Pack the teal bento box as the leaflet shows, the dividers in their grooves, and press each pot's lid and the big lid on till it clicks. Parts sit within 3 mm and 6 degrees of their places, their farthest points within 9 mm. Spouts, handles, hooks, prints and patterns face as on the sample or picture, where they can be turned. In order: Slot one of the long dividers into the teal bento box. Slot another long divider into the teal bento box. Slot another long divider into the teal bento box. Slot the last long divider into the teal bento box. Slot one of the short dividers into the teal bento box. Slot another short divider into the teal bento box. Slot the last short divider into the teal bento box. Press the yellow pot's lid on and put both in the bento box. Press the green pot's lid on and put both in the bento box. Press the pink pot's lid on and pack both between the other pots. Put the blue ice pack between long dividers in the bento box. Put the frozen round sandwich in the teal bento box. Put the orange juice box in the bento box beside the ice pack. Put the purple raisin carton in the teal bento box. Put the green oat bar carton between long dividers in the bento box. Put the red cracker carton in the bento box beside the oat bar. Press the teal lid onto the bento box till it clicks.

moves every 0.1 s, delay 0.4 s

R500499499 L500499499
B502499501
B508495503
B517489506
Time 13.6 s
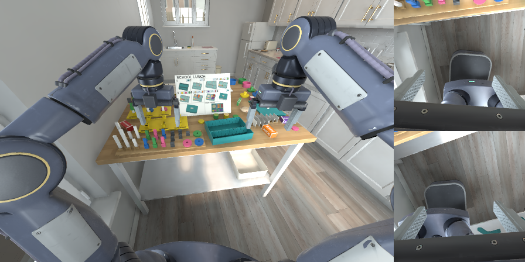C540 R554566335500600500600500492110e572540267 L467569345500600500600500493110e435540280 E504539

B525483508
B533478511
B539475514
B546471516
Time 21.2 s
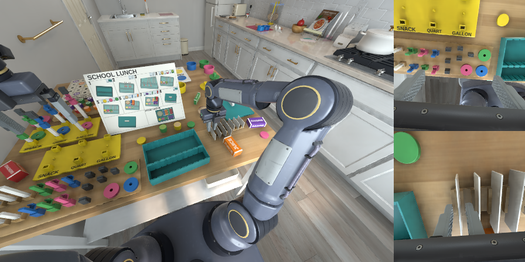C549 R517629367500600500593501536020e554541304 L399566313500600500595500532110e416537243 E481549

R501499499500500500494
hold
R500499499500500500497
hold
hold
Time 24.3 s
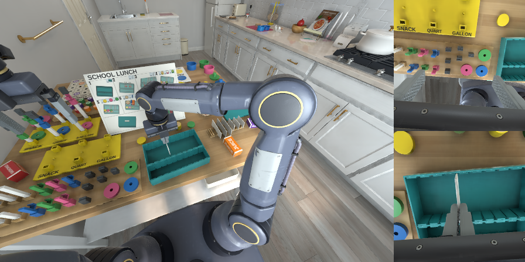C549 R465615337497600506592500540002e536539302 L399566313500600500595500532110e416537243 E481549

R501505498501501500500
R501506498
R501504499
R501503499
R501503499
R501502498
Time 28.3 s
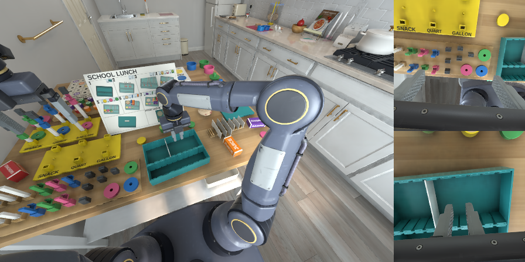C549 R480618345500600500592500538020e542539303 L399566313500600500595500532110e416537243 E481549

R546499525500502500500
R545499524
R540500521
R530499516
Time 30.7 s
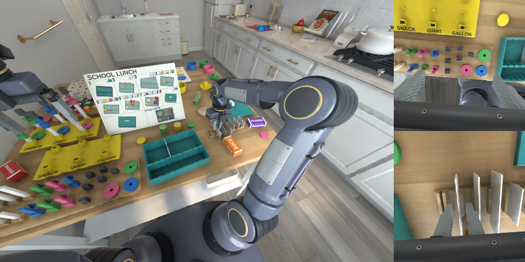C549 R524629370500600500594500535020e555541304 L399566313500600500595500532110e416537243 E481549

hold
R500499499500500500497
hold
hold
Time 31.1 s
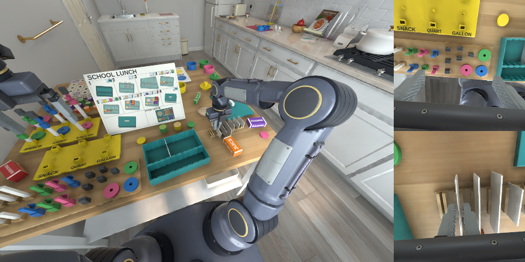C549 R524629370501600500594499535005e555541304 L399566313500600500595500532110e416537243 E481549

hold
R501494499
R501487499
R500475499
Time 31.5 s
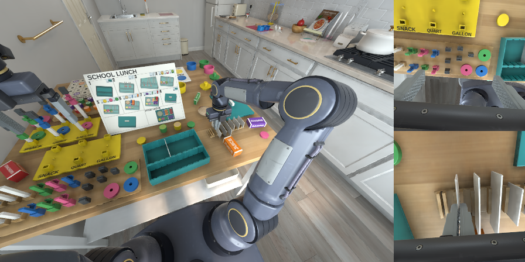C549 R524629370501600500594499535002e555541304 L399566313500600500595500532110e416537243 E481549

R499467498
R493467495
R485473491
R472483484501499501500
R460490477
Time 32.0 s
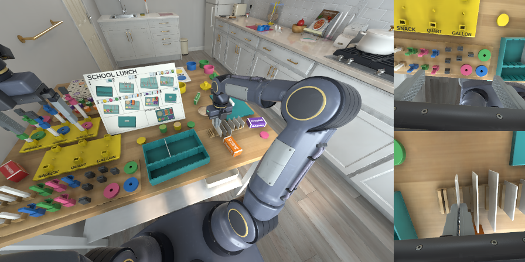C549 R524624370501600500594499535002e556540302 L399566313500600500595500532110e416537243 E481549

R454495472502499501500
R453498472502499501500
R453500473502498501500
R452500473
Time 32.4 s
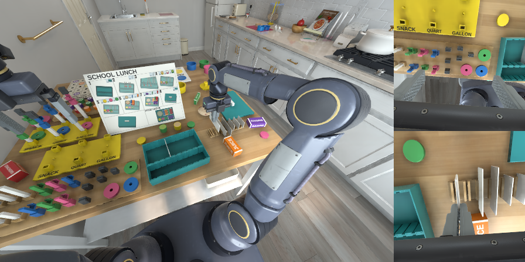C549 R520613367501600501594499535002e556539299 L399566313500600500595500532110e416537243 E481549

R452500472501498501500
R454501473502499501500
R457503474502499501500
R464504478501499501500
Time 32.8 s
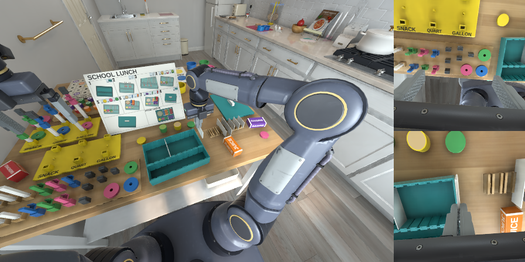C549 R498611355499600504593499537002e552538298 L399566313500600500595500532110e416537243 E481549

R477506486
R487507492
R496505496
R499501498
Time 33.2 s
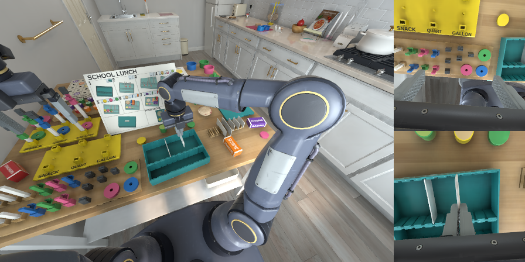C549 R478612344499600506592499539002e544538300 L399566313500600500595500532110e416537243 E481549

hold
hold
hold
hold
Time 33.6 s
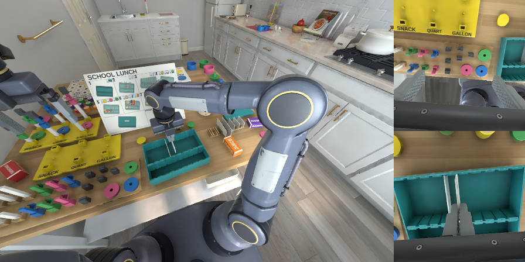C549 R471615340498600506592499539002e540538301 L399566313500600500595500532110e416537243 E481549

R501502499
R501505499
R501506499
R501504499
R501503499500500501500
R502502499
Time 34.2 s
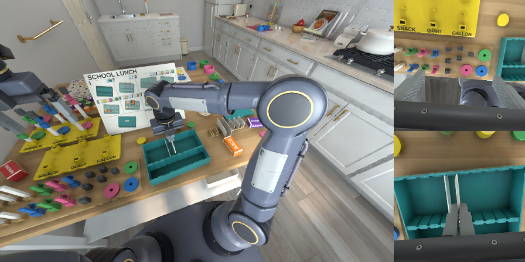C549 R471616339498600506592500539002e540538301 L399566313500600500595500532110e416537243 E481549

R502502499
R501502498
R501503499
R500504499499499499500
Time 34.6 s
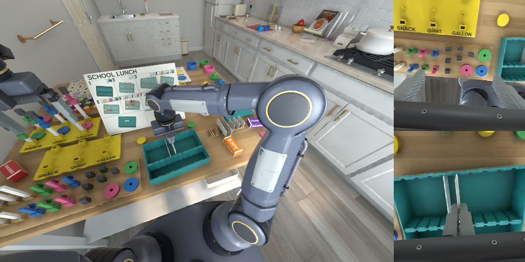C549 R471618339497600506592500539002e540538301 L399566313500600500595500532110e416537243 E481549

R500507500498500499500
R500510500497500499500
R500513500496500499500
R500516500496500498500
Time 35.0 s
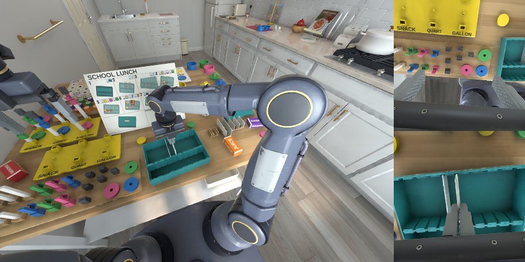C549 R471619339497600506592500540002e540538301 L399566313500600500595500532110e416537243 E481549

R501517499
R501516499
R501514499
R501512499
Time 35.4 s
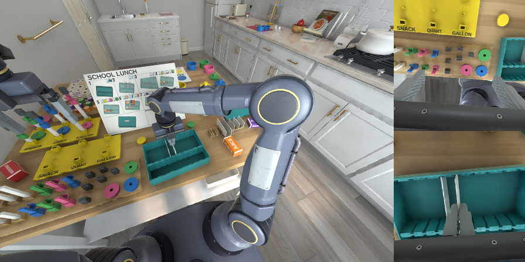C549 R471622340499600502592500540002e537539304 L399566313500600500595500532110e416537243 E481549

R501508499
R501505499
hold
hold
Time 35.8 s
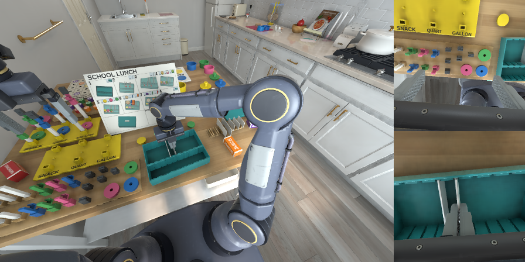C549 R471629340500600500592500540002e535540306 L399566313500600500595500532110e416537243 E481549

R501503499500500500511
hold
hold
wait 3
R500496499
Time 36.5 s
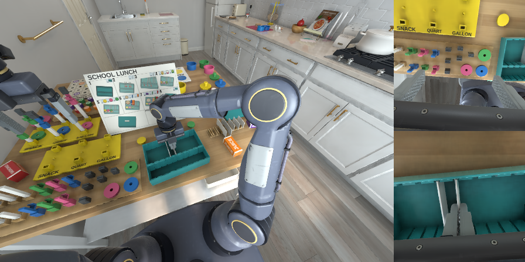C549 R471630340500600500592500540002e535541307 L399566313500600500595500532110e416537243 E481549

R500491499
R502484500500500501507
R505476502
R515475507500500500500
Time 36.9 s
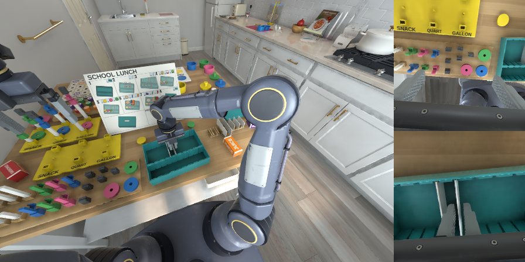C549 R471630340500600500592500540013e535541307 L399566313500600500595500532110e416537243 E481549

R528481514
R540488520500501500500
R545494523500502500500
R548497525
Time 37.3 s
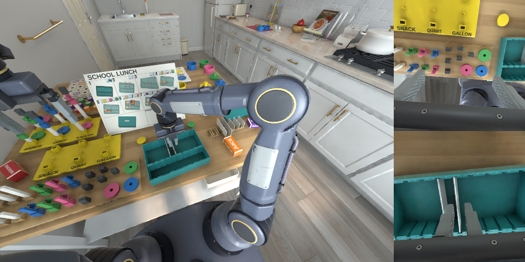C549 R472623340499600500592500540020e537540305 L399566313500600500595500532110e416537243 E481549

R548499525500501500500
R548499524500502500500
R548499525
R547499525500501499500
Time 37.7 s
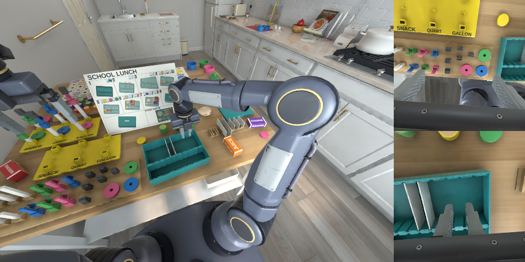C549 R489618349499600500592500538020e546539302 L399566313500600500595500532110e416537243 E481549

R547499525501502499500
R546499524
R541499521500501500500
R531500515
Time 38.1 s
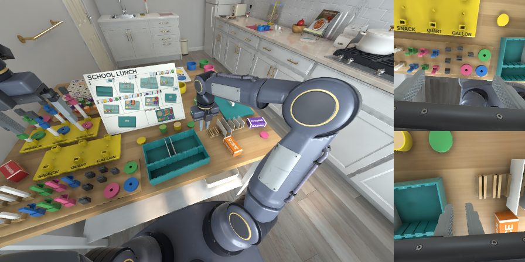C549 R506618359499600500593501536020e553539299 L399566313500600500595500532110e416537243 E481549

R520500510
R512499505
hold
R501499500
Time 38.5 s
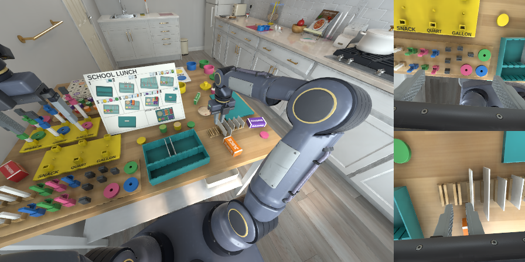C549 R527618370500600500594500535020e557540300 L399566313500600500595500532110e416537243 E481549

hold
hold
hold
R500504499
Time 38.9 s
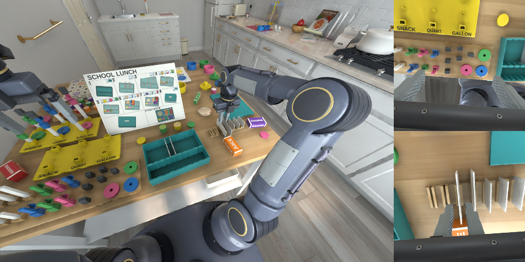C549 R531618372500600500594500535020e558540301 L399566313500600500595500532110e416537243 E481549

R500510499
R500519499
R500524499501499500500
R500520500
R500513499
R500506499
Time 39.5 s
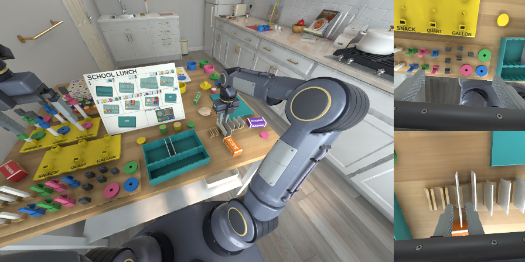C549 R531621372500600500594500535020e557541302 L399566313500600500595500532110e416537243 E481549

hold
hold
R501499499500500500492
hold
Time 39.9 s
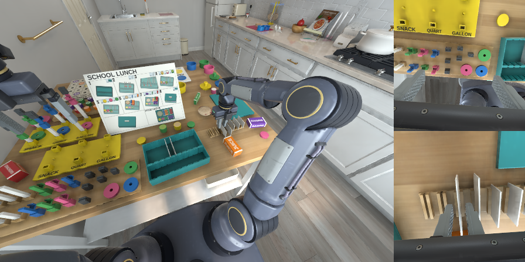C549 R531629372500600501594500535020e557541304 L399566313500600500595500532110e416537243 E481549

hold
R500499499
hold
R500499499500500500495
hold
R500499499500500500497
hold
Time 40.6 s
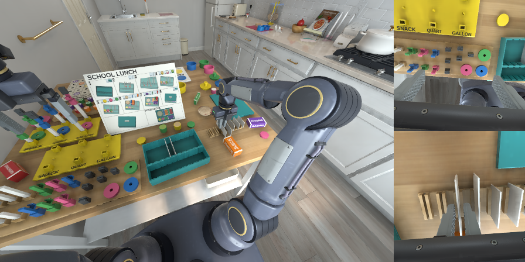C549 R531629372500600501594500535012e557541304 L399566313500600500595500532110e416537243 E481549

hold
R500494499
R500487499
R500477500
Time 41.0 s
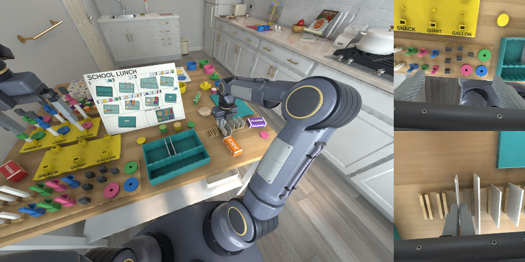C549 R531629372500600500594500535002e557541304 L399566313500600500595500532110e416537243 E481549

R499469499
R495469496
R489474492
R477481486501500500500
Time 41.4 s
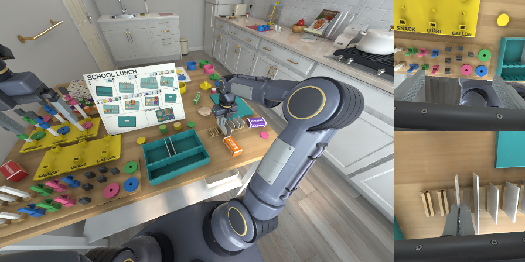C549 R531625372500600500594500535002e557541303 L399566313500600500595500532110e416537243 E481549

R465488480501499500500
R457494475502498501500
R455497473
R454499472502499501500
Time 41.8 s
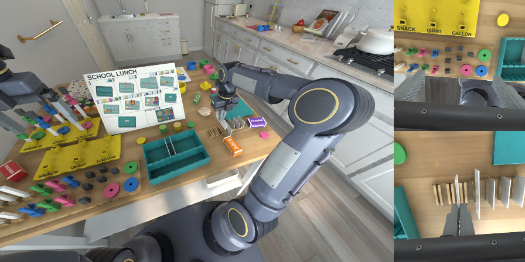C549 R528614371500600501594500535002e557540300 L399566313500600500595500532110e416537243 E481549

R455500473502498501500
R455500473502498501500
R457501474501499501500
R460503477501499501500
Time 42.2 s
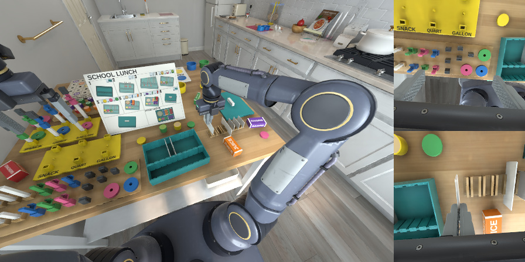C549 R510611360499600503593499537002e556538296 L399566313500600500595500532110e416537243 E481549

R466505480501499501500
R479506486
R489507492
R496504497
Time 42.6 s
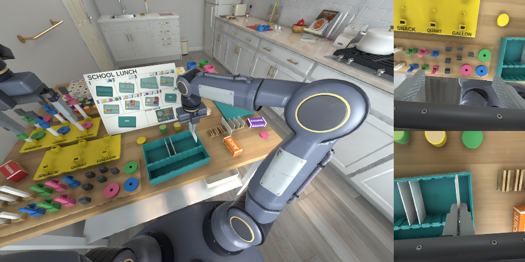C549 R491612349498600506592499539002e552538297 L399566313500600500595500532110e416537243 E481549

hold
hold
hold
hold
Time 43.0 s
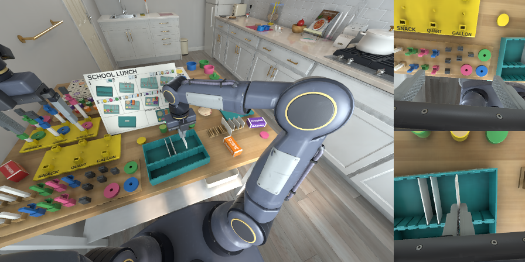C549 R482615345498600506592499540002e547538299 L399566313500600500595500532110e416537243 E481549

R501502499
R501505499
R501506499
R501505499
R501503499
R501502498
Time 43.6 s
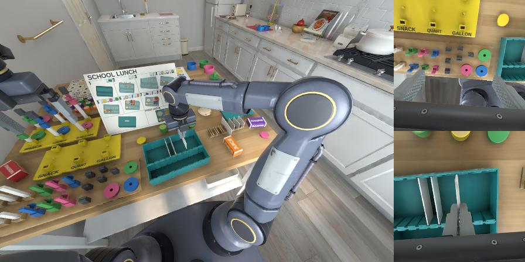C549 R482615345498600506592500540002e547538299 L399566313500600500595500532110e416537243 E481549

R501502498
R501502498500499501500
R500503499
R500506499499500500500
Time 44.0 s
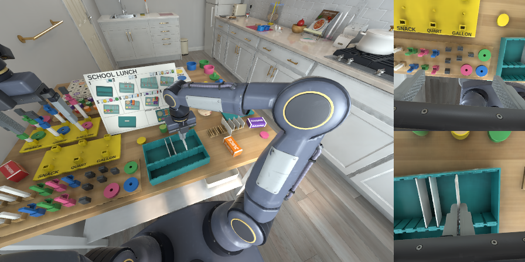C549 R482618345498600506592500540002e547538299 L399566313500600500595500532110e416537243 E481549

R500509500498500499500
R501509500497500498500
R501512500496500498500
R500516500496500499500
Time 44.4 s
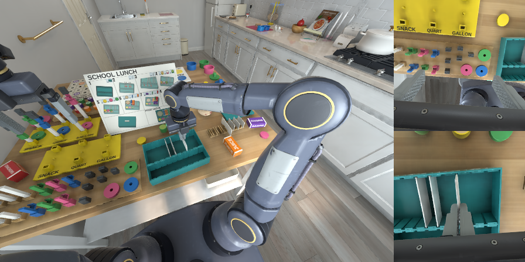C549 R482618344497600506591500540002e547538299 L399566313500600500595500532110e416537243 E481549

R500517499
R501516499
R501513499
R501511499
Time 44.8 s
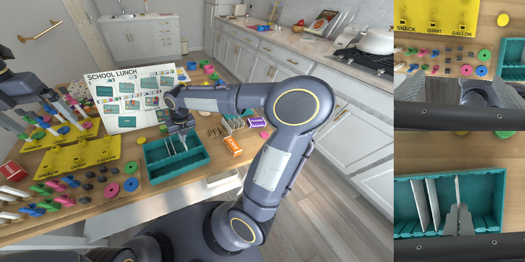C549 R482622345499600502592500540002e544539302 L399566313500600500595500532110e416537243 E481549

R501508499
hold
R501503499
hold
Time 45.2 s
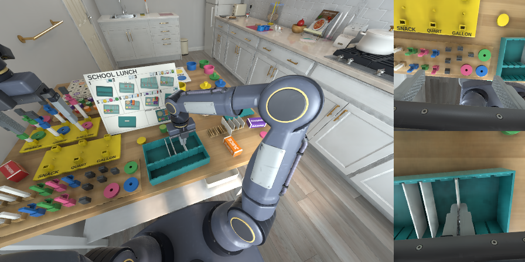C549 R482629345499600500592500540002e543540304 L399566313500600500595500532110e416537243 E481549

hold
R501503499500500500511
hold
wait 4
R500496499
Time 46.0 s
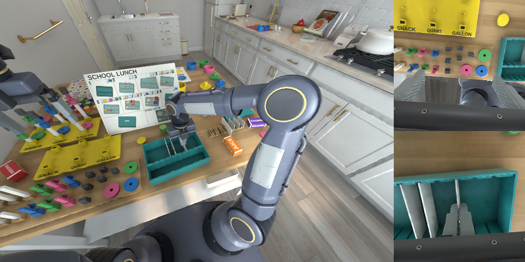C549 R482630345499600500592500540002e542540305 L399566313500600500595500532110e416537243 E481549

R500492499
R502485500500500500507
R504477501
R511475505
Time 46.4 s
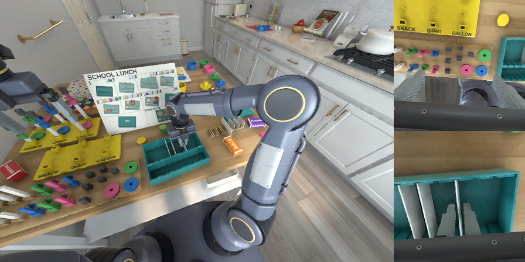C549 R482631345500600500592500540013e542540305 L399566313500600500595500532110e416537243 E481549

R523479512500501500500
R536486518
R542493521500501500500
R546497524500502500500
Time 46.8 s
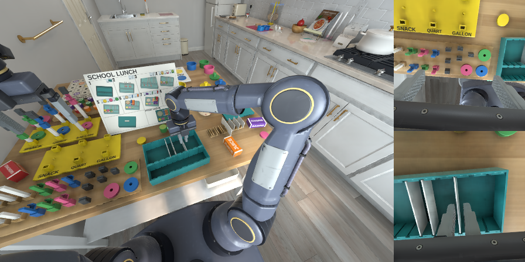C549 R483625345500600500592500540013e544539303 L399566313500600500595500532110e416537243 E481549

R546499524
R544499523500501500500
R545499523501502499500
R546499524
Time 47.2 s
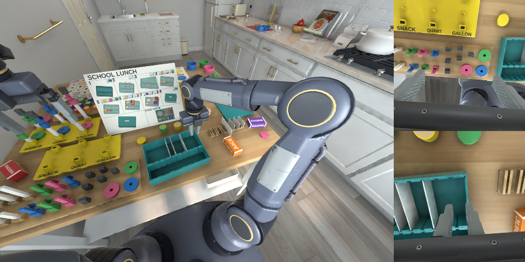C549 R496619352499600500592501539020e551539300 L399566313500600500595500532110e416537243 E481549

R545499523500502500500
R541499521
R537500519
R528500514
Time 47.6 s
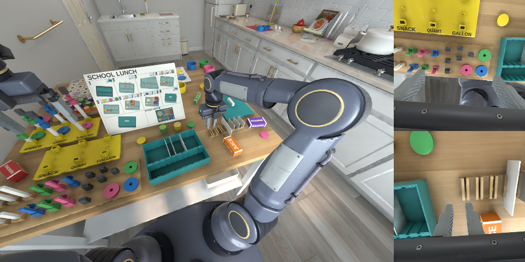C549 R518618364500600500593500536020e556539298 L399566313500600500595500532110e416537243 E481549

R519499509
R510499505
hold
hold
